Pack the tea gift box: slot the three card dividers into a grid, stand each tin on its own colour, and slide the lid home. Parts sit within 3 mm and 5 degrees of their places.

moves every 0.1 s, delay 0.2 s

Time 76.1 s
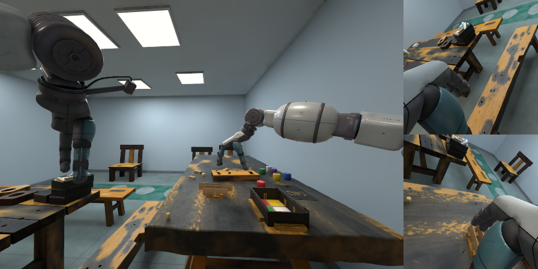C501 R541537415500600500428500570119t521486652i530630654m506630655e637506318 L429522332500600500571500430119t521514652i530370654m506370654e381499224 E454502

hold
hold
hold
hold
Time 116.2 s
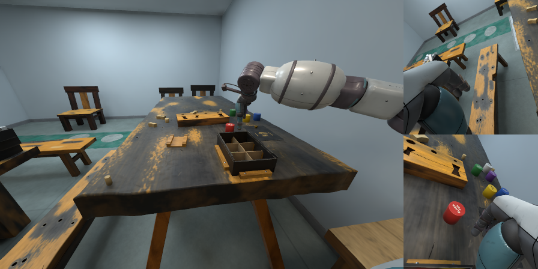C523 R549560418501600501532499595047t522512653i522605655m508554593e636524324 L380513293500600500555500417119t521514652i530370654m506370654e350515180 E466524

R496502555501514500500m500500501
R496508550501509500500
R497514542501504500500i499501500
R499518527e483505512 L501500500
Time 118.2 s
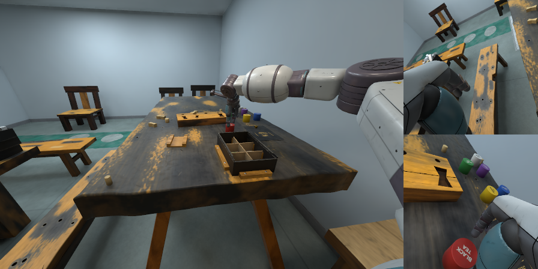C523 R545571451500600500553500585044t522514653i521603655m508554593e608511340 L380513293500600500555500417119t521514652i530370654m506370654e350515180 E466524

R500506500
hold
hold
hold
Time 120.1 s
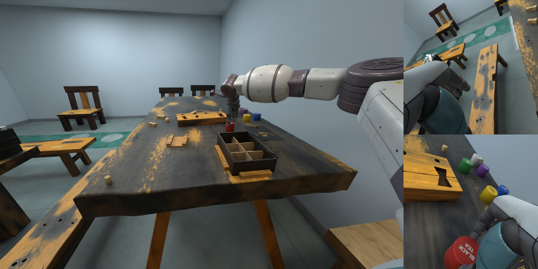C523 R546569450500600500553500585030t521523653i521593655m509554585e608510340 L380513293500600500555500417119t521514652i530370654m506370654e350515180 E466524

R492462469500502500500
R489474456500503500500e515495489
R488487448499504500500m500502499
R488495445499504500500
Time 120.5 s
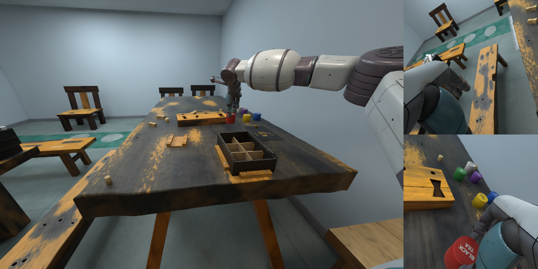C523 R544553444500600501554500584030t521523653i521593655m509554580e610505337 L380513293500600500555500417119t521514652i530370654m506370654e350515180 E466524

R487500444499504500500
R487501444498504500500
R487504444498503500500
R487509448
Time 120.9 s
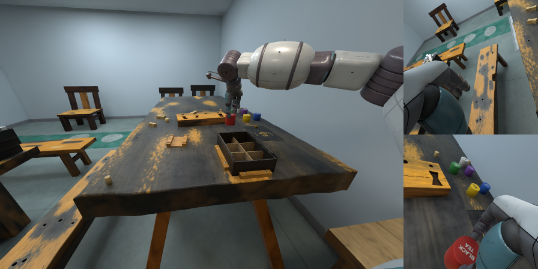C523 R539550421499600502558499581031t521523653i521593655m509556579e618505332 L380513293500600500555500417119t521514652i530370654m506370654e350515180 E466524

R491523460498501500500
R494534475
R497535488e503513504
R499526496
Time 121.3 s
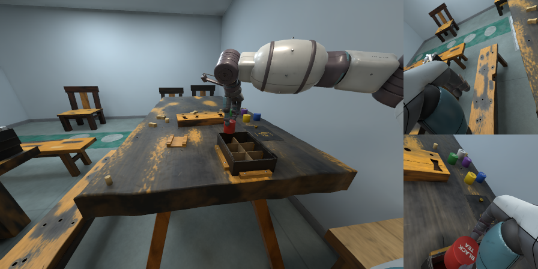C523 R534554401499600501561499579031t521523653i521593655m509556579e622506330 L380513293500600500555500417119t521514652i530370654m506370654e350515181 E466524

R500513499
R500503499500500500500
R500499499
hold
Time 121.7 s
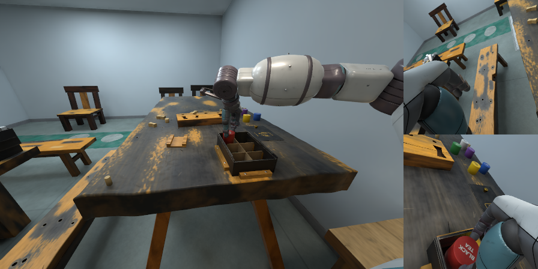C523 R533565398500600500561500579031t521523653i521593655m509556579e623510330 L380513293500600500555500417119t521514652i530370654m506370654e350515180 E466524

R500501501
R500503501
R499505500
R499505499
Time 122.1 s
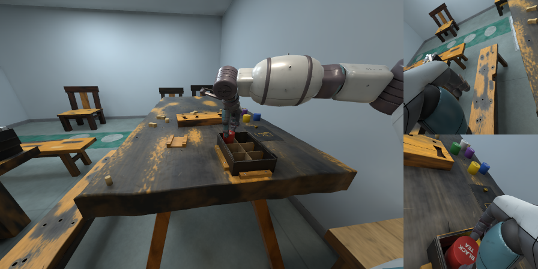C523 R533565398500600500561500579031t521523653i521593655m509556579e623510330 L380513293500600500555500417119t521514652i530370654m506370654e350515180 E466524

R499505500
R500506500
R500507500
R500506500
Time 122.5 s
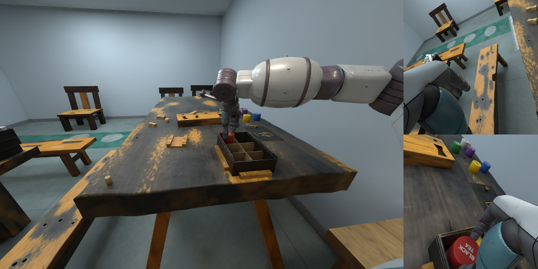C523 R533567398500600500561500579031t521523653i521593655m509556579e623511331 L380513293500600500555500417119t521514652i530370654m506370654e350515180 E466524

R500505500
R500505500
R500506500
R500506500
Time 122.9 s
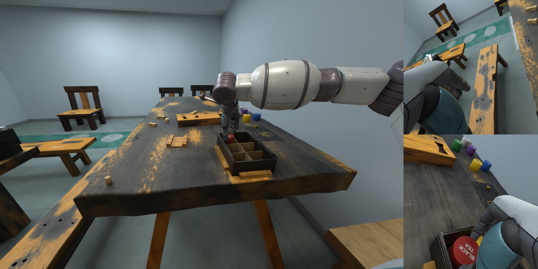C523 R533569398500600500561500579031t521523653i521593655m509556579e623511331 L380513293500600500555500417119t521514652i530370654m506370654e350515180 E466524

R500506500
R500505500
R500503500
hold
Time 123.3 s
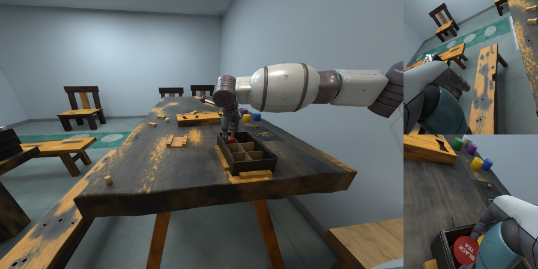C523 R533572398500600500561500579031t521523653i521593655m509556579e623512331 L380513293500600500555500417119t521514652i530370654m506370654e350515180 E466524

hold
Rt501506499i501493499
Rt500501500i500499500
Rt500499500i500501500
hold
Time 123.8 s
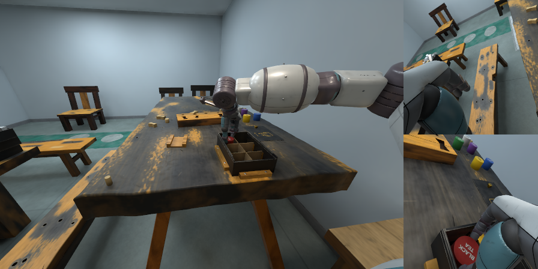C523 R533573398500600500561500579032t522523653i521593655m509556579e623512331 L380513293500600500555500417119t521514652i530370654m506370654e350515180 E466524

R500499500t500498500i500501500
R501496499
R501490499t499498500
R500484499
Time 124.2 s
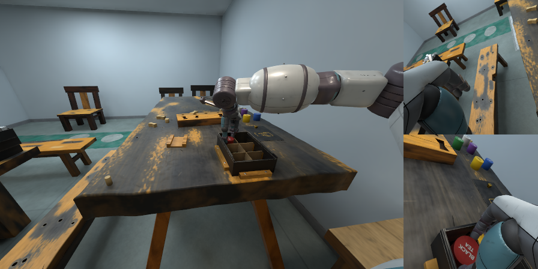C523 R533573398500600500561500579033t522522653i521595655m509556579e623512331 L380513293500600500555500417119t521514652i530370654m506370654e350515180 E466524

R500478499t499500500m500499503
R500474499m500499508
R500473500t500501500i500499500m500498509
R500478501m500500509
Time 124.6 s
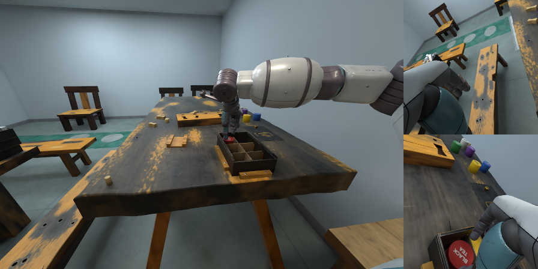C523 R533567397500600500561500579035t521520653i521595655m509556580e623510330 L380513293500600500555500417119t521514652i530370654m506370654e350515180 E466524

R500485500e499499500
Rm500500504e500501500
hold
R500500501
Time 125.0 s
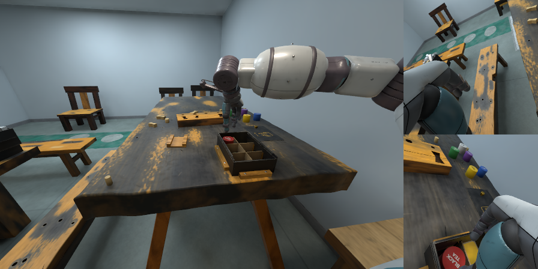C523 R533557397500600500561500579033t521521653i521595655m509554591e623508330 L380513293500600500555500417119t521514652i530370654m506370654e350515180 E466524

hold
B501499500
B505496500
B511491500
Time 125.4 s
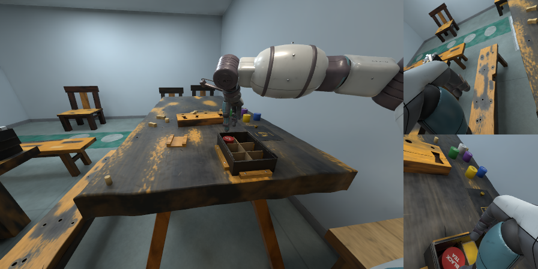C523 R533557397500600500561500579033t521521653i521595655m509554593e623507329 L380513293500600500555500417119t521514652i530370654m506370654e350515180 E466524

B518484500
B524478500
B530473500
B534470500
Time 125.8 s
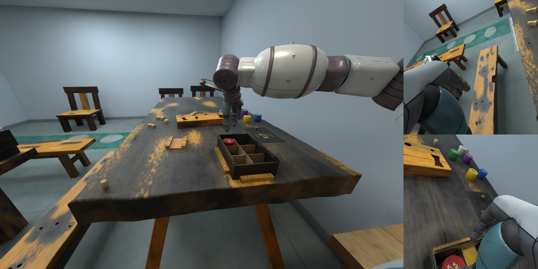C523 R533556397500600500561500579033t521521653i521595655m509554593e623508329 L380513293500600500555500417119t521514652i530370654m506370654e350515180 E466524

B538467500
B541464500
B543463500
B543462500
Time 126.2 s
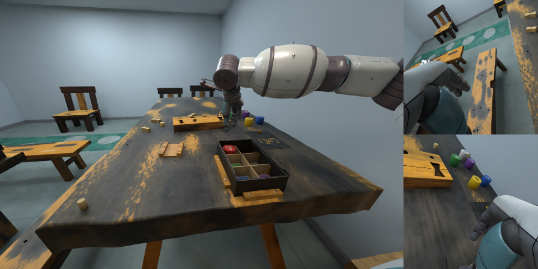C523 R533556397500600500561500579033t521521653i521595655m509554593e622507327 L380513293500600500555500417119t521514652i530370654m506370654e350515178 E466524

B542463499
B540464499
B538467500
B534470500
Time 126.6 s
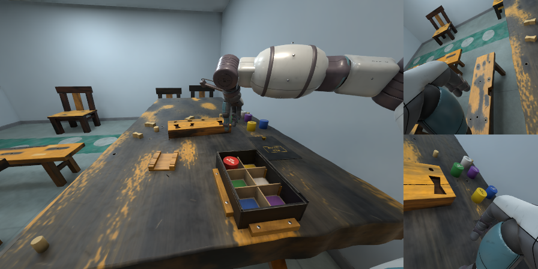C523 R533557397500600500561500579033t521521653i521595655m509554593e622507326 L380513293500600500555500417119t521514652i530370654m506370654e350515177 E466524

B530474500
B524479500
B518485500
B511490500
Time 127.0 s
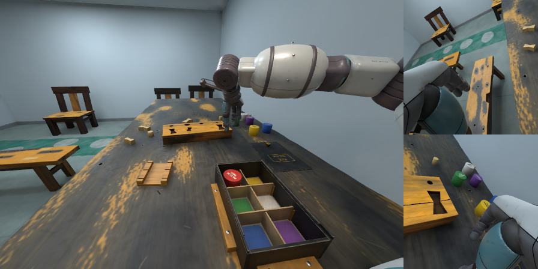C523 R533557397500600500561500579033t521521653i521595655m509554593e623507329 L380513293500600500555500417119t521514652i530370654m506370654e350515180 E466524

hold
hold
hold
R504499506t500497500i500503500 B501500500
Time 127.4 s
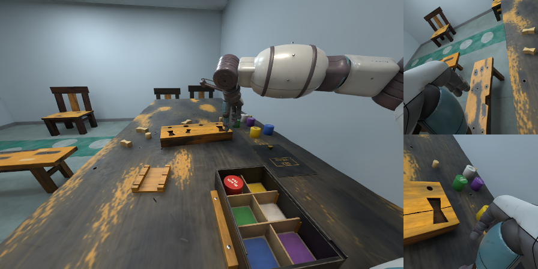C523 R533557397500600500561500579033t521521653i521595655m509554593e623507329 L380513293500600499555500417119t521514652i530370654m506370654e350515180 E466524

R510501516t500494500i500506500
R517503528t500492500i500508500
R521503534
R526501539
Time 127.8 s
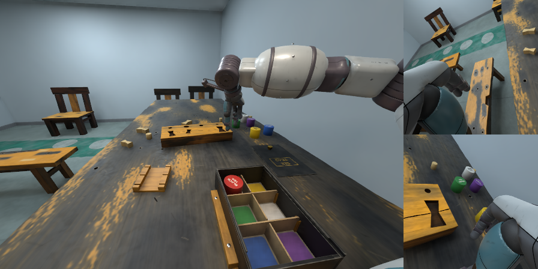C523 R536557401500600500561500579039t521517653i521599655m509554593e623508329 L380513293500600500555500417119t521514652i530370654m506370654e351515180 E466524

R528501543
R529502546501499500500
R529502547e499507504
R530502547e497506505
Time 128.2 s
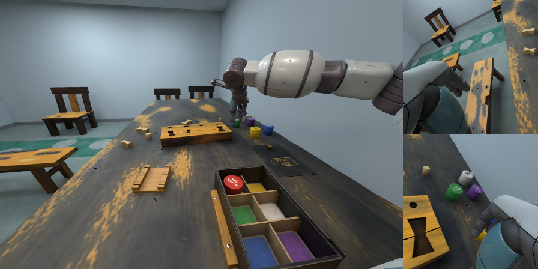C523 R545557416499600499561501579045t521513653i521603655m509554593e624510330 L380513293500600500555500417119t521514652i530370654m506370654e350515181 E466524

R530502547501499500500e494503506
R529502546e492501506
R529501546502499499500e489500508
R529502546
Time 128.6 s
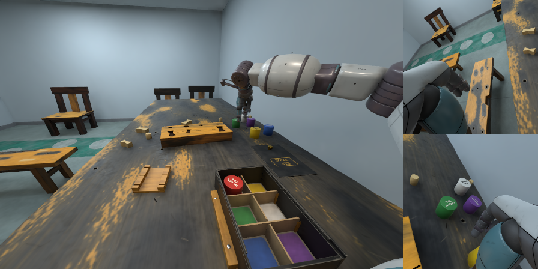C523 R559558438499600499560502580045t521513653i521603655m509554593e623512331 L380513293500600500555500417119t521514652i530370654m506370654e350515180 E466524

R529501547
R529502547501499500500
R530502546
R529502546
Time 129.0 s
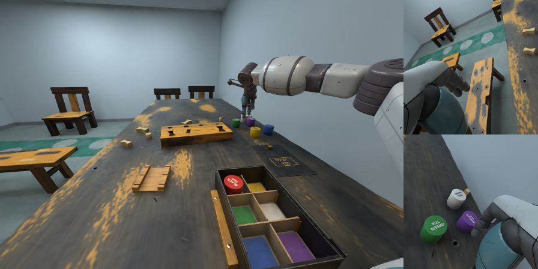C523 R571558457500600499559501581045t521513653i521603655m509554593e617511335 L380513293500600500555500417119t521514652i530370654m506370654e350515180 E466524

R528503545
R525509541502500499500
R521515535
R514519523
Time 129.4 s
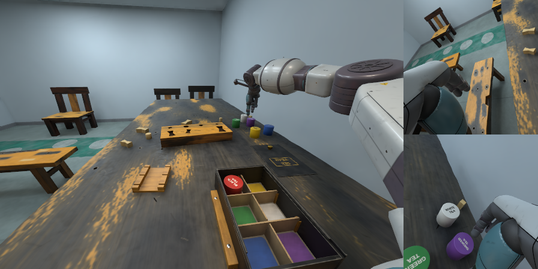C523 R583560475499600498559502581045t521513653i521603655m509554593e604512343 L380513293500600500555500417119t521514652i530370654m506370654e350515180 E466524

R507518512
R502511504
hold
hold
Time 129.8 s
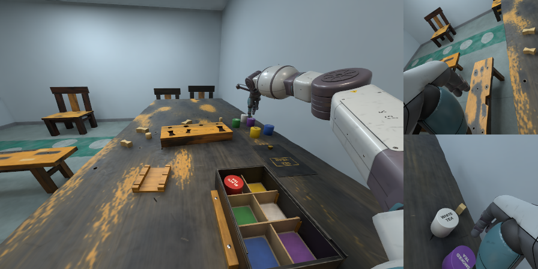C523 R588567483500600499559501581045t521513653i521603655m509554593e596517348 L380513293500600500555500417119t521514652i530370654m506370654e350515180 E466524

R500500500
R500501500
R499502498
R498503497
